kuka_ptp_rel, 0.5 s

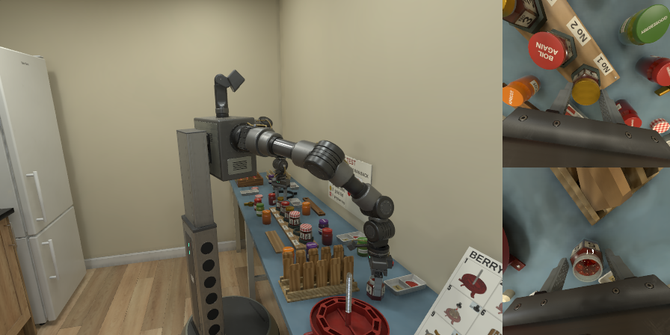R joints 73 83 -122 71 -42 13 126, 278 -733 46, 0 1 -100, 67 74 0, 68. L joints 91 10 -127 105 -54 -7 -159, 446 116 94, 0 0 -100, -34 94 0, 48. Torso joints 823. Base. Camera -492 -1348 692, 44 87 -22, 89 -46 -5

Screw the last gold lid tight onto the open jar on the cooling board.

R: PTP_REL {A1 -0.06, A2 -0.04, A3 -0.02, A4 -0.09, A5 0.08, A6 0.08, A7 0.00}
R: GRIP(40.3)
L: PTP_REL {A1 -0.04, A2 0.24, A3 0.03, A4 0.34, A5 0.21, A6 -0.52, A7 0.22}
L: GRIP(63.5)
